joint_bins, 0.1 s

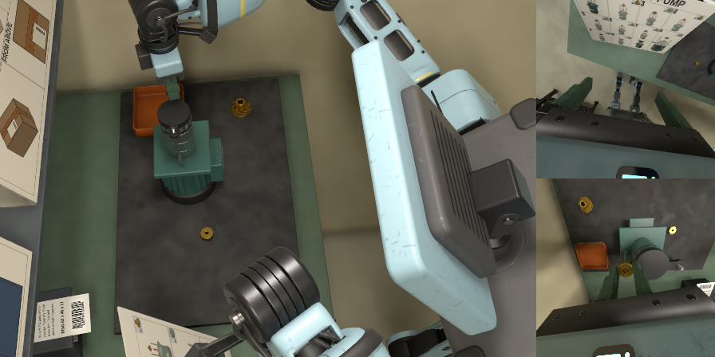R joints -7 121 40 80 -66 94 6, 504 -505 265, 0 0 -100, -7 100 0, 25. L joints 161 23 -86 78 127 -116 65, 442 121 460, 0 0 -100, 0 -100 0, 110. Torso joints 374. Base. Camera 488 420 1337, -9 -54 -84, -98 22 -4

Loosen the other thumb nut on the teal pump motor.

126 127 131 128 126 129 84 36 128 128 128 128 128 128 128 255 128 128 128 128
